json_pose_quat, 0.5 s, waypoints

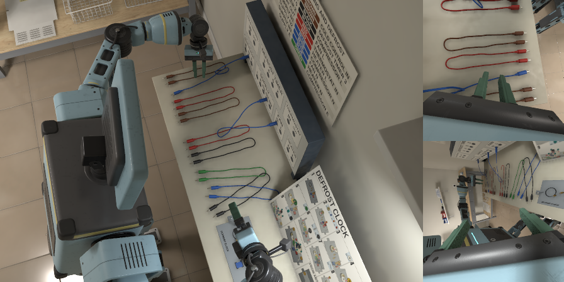R 407 -232 387, 2 84 -55, 23 -54 -81, 110. L 476 468 88, -15 -46 -88, -95 31 0, 23. Base. Camera 257 -527 1623, 10 41 -91, 96 -29 -2
{"right": {"position": [0.407, -0.232, 0.387], "rotation": [0.472, -0.874, -0.098, -0.062], "gripper": 0.110}, "left": {"position": [0.476, 0.468, 0.088], "rotation": [0.201, 0.569, -0.784, 0.148], "gripper": 0.023}, "base": [0.000, 0.000, 0.000]}

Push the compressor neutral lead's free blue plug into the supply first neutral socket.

{"right": {"position": [0.407, -0.232, 0.388], "rotation": [0.472, -0.874, -0.098, -0.063]}, "left": {"position": [0.415, 0.467, 0.064], "rotation": [0.239, 0.234, -0.940, 0.059]}}
